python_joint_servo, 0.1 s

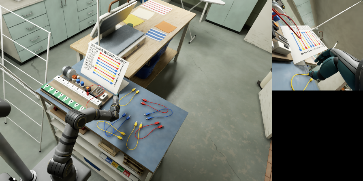R joints -16 38 -24 100 -44 -49 32, 659 67 1018, 64 19 -75, 62 45 64, 31, tips 13 17 104, 18 60 105, 3 61 105. Torso joints 574. Base. Camera -129 -443 2156, 62 29 -73, 53 -84 12
arm.servo_j([-0.271, 0.657, -0.418, 1.747, -0.760, -0.855, 0.554])
arm.gripper.move(0.031)
arm.move_thumb(0.013, 0.017, 0.104)
arm.move_index(0.018, 0.060, 0.105)
arm.move_middle(0.003, 0.061, 0.105)
torso.move(0.574)
base.move(0.000, 0.000, 0.000)

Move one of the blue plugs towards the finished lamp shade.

arm.servo_j([-0.158, 0.762, -0.500, 1.553, -1.219, -1.015, 0.685])
